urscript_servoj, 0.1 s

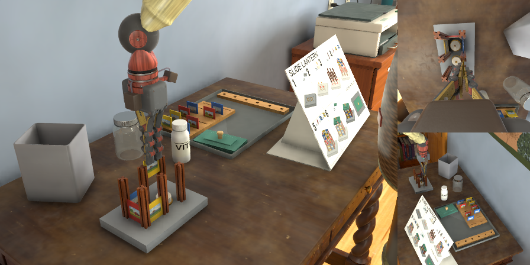R joints -21 52 25 58 0 44 -47, 712 261 146, 0 0 -100, 93 -38 0, 3. Torso joints 399. Base. Camera 350 1041 629, 27 -85 -45, -96 -28 -3
servoj([-0.3648, 0.9139, 0.4391, 1.0117, 0.0012, 0.7745, -0.8200])
rq_move(250)
set_torso([0.399])
set_base([0.000, 0.000, 0.0000])

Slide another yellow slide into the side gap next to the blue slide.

rq_move(223)
